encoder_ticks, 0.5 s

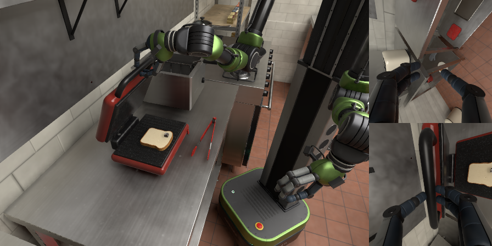R joints -25 25 97 -74 -78 -124, 679 -150 359, 49 -49 -72, -50 52 -69, 15, tips 0 -15 144, 12 17 147, -12 17 146. L joints 33 -9 121 6 -107 -47, 457 362 164, 72 -21 -67, -64 19 -75, 40, tips 0 29 146, 12 -27 147, -12 -28 147. Torso joints 806. Camera 871 575 703, -35 -70 -62, -90 44 1
1759,2331,3152,1203,1166,635,15,0,-15,144,12,17,147,-12,17,146,2428,1951,3423,2121,834,1509,40,0,29,146,12,-27,147,-12,-28,147,806

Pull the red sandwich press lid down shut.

1620,2243,3114,1092,1079,787,0,0,-4,139,12,4,141,-12,4,141,2423,1953,3421,2120,834,1513,40,0,29,146,12,-28,147,-12,-28,147,805
